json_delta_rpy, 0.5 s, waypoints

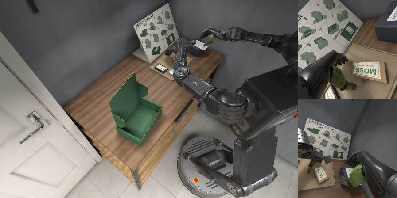R 617 -74 1066, 35 28 -89, 93 -1 37, 45, tips 15 17 124, 21 76 125, 4 77 125, -12 77 122, -27 79 109. L 704 93 904, 0 2 -100, -100 -4 0, 80, tips 15 1 125, 21 -94 126, 4 -94 125, -12 -94 122, -28 -94 107. Base. Camera -158 641 1770, 53 -22 -82, -37 -93 0

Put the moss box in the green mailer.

{"right": {"position": {"x": 0.2, "y": -0.2, "z": -0.1}, "thumb": {"thumb_x": 0.1, "thumb_y": 0.0, "thumb_z": -0.5}, "index": {"index_x": 0.0, "index_y": 0.1, "index_z": 0.0}, "middle": {"middle_x": 0.0, "middle_y": 0.1, "middle_z": 0.0}, "ring": {"ring_x": 0.0, "ring_y": -0.2, "ring_z": 0.0}}, "left": {"position": {"x": -7.2, "y": -21.2, "z": 15.2}, "rotation": {"roll": 0.1, "pitch": 0.1, "yaw": -12.5}, "grip": 0.84, "thumb": {"thumb_x": 0.1, "thumb_y": 0.3, "thumb_z": 0.0}, "index": {"index_x": -0.1, "index_y": -0.3, "index_z": 0.0}, "middle": {"middle_x": 0.0, "middle_y": -0.3, "middle_z": -0.1}, "ring": {"ring_x": 0.1, "ring_y": 0.3, "ring_z": -0.2}, "little": {"little_x": 0.0, "little_y": -1.0, "little_z": -0.1}}, "base": {"forward": -0.1, "left": -0.1, "turn_left": 0.0}}
